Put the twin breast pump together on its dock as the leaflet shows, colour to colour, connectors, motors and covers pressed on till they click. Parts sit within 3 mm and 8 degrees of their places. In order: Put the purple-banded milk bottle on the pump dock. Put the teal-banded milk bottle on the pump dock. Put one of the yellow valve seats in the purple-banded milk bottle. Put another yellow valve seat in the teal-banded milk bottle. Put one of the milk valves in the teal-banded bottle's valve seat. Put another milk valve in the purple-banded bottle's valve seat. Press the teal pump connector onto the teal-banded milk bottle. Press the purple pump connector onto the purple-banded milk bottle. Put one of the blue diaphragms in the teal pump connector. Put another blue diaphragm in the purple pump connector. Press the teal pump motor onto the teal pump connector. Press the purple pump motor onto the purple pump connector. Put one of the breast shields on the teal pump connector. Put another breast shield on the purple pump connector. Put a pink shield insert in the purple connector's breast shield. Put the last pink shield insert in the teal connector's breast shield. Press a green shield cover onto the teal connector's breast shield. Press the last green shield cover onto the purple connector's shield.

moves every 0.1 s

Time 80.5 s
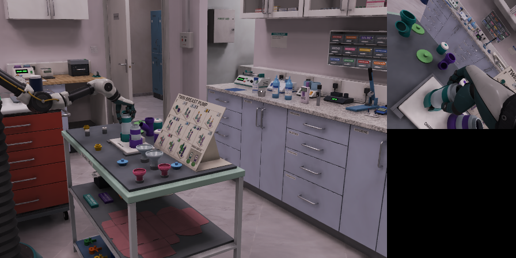C515 R409618741512599501570491571042t515508624i523563623m506567624r490543556l478542551e323585682

R497519500498503502500
R498507500498507501500
R499495500499506500500
R499485500
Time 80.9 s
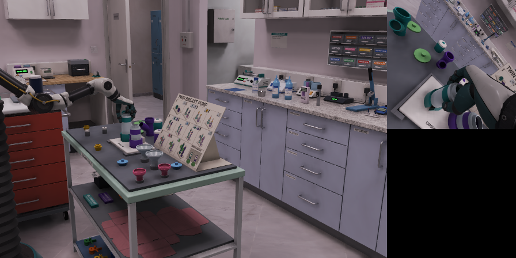C515 R409618740511599499574493566042t514510624i524565624m506569625r490543556l478542551e321586682

R499484500
R498486500t503532494i498489496m499485494
Rt502523497i499491498m499488496
Rt501522497i499492498
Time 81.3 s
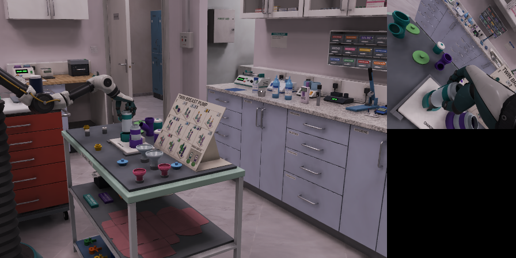C515 R409614741511599499574492566042t515511624i524566625m506571625r490543556l478542551e322586682

hold
hold
hold
R499498500
hold
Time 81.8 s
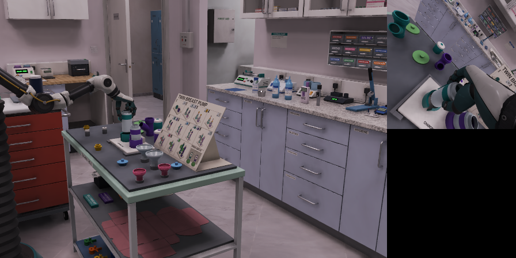C515 R410614740511599499574492566042t515511624i524566625m506570625r490543556l478542551e322586682

hold
hold
R498489498500499500500
R498481495499498501500
R496483488498494502500
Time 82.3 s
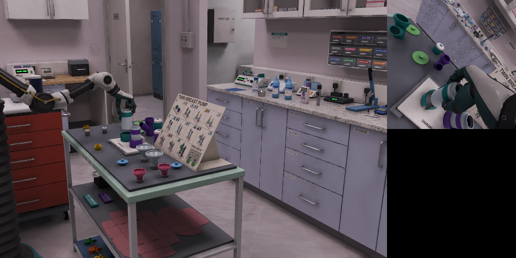C515 R409610739511599499573493568042t515511624i524566625m506570625r490543556l478542551e323585681

R493492481497490503500
R491498475496486504500
R489498474496484504500t500524496i498491497
R486498474496482504500
